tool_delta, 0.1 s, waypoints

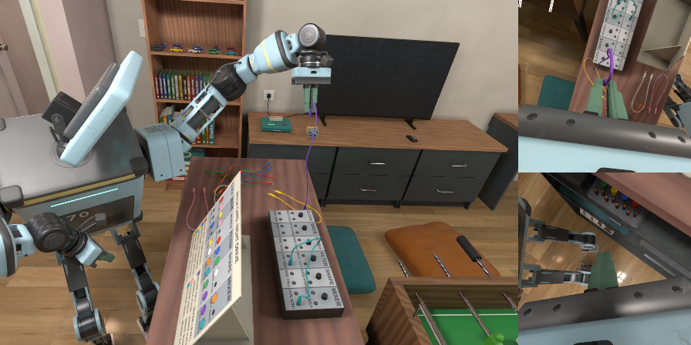R -377 720 612, 33 85 41, 78 1 -63, 0. L 183 371 935, 6 93 -37, -99 1 -15, 9. Base. Camera 781, 4 55 83, 100 -7 0

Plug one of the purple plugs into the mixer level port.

R500500499500500500501 L516531474500501500491 B500500500
